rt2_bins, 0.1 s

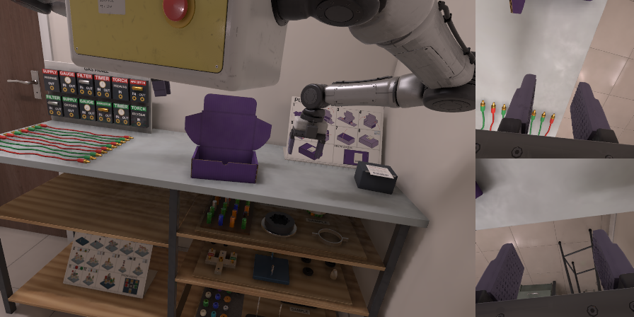R 460 -148 155, 1 4 -100, 34 -94 -4, 76. L 372 343 275, 7 -16 -98, -92 -39 0, 40. Base. Camera -395 -296 415, 86 38 -34, 43 -90 10

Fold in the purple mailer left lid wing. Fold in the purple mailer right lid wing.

0 133 133 131 129 128 142 57 128 128 128 128 128 128 146 128 128 128
